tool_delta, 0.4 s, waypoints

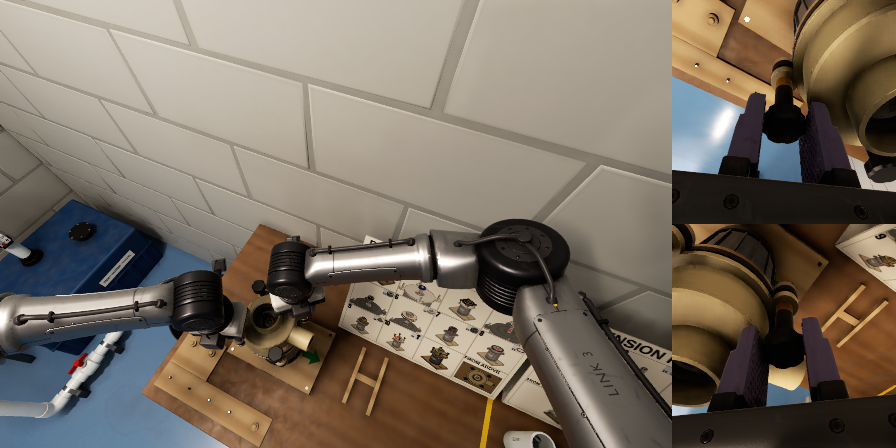R -74 636 212, 0 100 0, 95 0 30, 28. L -211 635 160, 0 100 0, 100 0 -6, 29. Base. Camera 876, 0 84 55, 100 0 0

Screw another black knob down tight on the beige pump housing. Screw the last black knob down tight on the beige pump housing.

R499500499500500571515 L499500500500500571515 B500500500
